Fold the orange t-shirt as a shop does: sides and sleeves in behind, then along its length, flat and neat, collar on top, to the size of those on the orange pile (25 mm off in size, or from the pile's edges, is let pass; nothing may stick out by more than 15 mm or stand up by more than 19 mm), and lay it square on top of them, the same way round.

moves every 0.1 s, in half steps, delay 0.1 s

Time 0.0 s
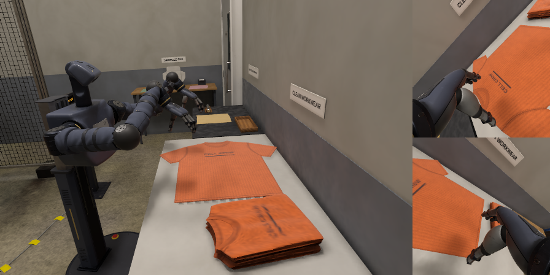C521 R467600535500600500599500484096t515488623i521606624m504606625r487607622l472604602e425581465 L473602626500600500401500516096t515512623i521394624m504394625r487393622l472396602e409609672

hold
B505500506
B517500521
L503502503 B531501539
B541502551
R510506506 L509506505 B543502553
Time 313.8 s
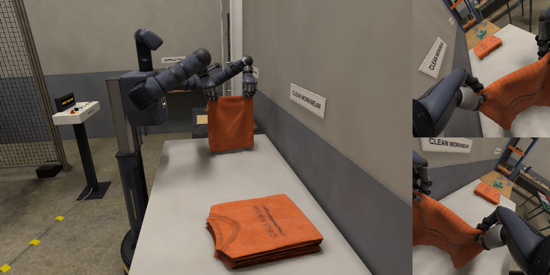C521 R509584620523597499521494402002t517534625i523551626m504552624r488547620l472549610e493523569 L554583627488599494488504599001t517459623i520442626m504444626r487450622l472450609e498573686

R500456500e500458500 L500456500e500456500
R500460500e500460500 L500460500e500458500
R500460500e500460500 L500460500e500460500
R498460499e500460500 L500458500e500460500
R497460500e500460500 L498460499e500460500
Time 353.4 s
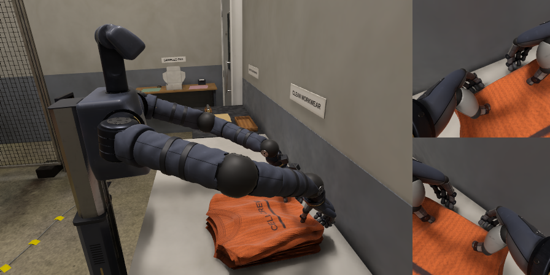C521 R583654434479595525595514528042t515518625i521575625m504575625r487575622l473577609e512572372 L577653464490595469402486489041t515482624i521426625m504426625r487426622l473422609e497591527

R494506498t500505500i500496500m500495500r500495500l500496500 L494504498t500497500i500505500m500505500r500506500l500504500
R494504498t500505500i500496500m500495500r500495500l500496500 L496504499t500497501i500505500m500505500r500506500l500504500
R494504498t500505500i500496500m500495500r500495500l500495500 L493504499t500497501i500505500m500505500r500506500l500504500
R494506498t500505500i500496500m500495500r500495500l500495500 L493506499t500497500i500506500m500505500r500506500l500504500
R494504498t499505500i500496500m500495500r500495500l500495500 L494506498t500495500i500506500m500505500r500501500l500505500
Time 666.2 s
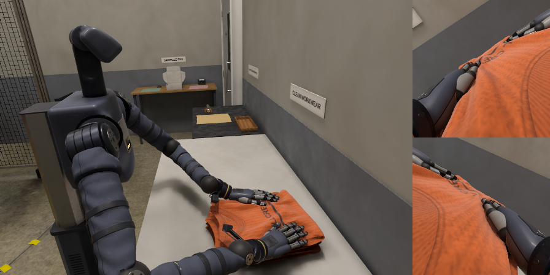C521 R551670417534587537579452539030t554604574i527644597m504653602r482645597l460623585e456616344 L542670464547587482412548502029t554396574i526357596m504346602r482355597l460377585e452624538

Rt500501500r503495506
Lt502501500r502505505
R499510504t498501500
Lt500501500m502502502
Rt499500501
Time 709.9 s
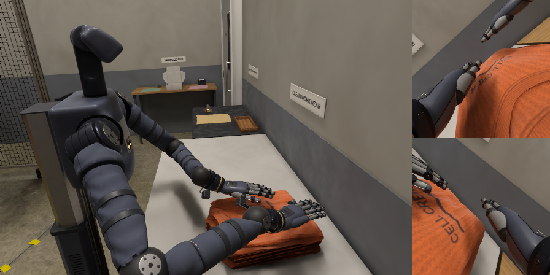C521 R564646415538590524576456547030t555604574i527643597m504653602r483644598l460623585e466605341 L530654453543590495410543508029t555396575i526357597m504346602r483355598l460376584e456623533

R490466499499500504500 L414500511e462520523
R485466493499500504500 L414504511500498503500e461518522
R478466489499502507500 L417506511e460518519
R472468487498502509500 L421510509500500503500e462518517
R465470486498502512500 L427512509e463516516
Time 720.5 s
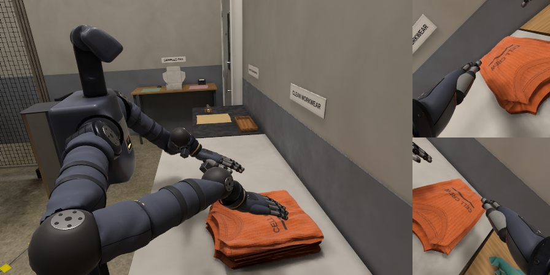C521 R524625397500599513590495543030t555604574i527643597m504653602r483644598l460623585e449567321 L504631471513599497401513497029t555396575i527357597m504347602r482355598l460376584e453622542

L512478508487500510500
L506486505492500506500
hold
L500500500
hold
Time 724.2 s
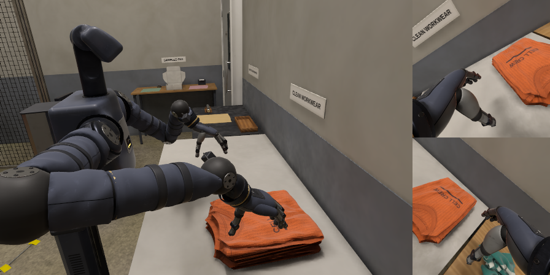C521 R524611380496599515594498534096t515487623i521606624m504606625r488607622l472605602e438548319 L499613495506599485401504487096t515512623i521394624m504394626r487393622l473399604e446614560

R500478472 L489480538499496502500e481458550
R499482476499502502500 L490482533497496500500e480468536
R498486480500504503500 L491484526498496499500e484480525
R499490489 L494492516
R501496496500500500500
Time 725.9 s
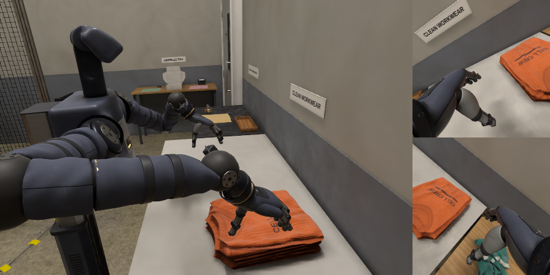C521 R524606372494598516595500530096t515487623i521606624m504606625r488607622l472605602e434544320 L496607506507598484402504483096t515512623i521394624m504394626r487393622l473398603e440604572

done
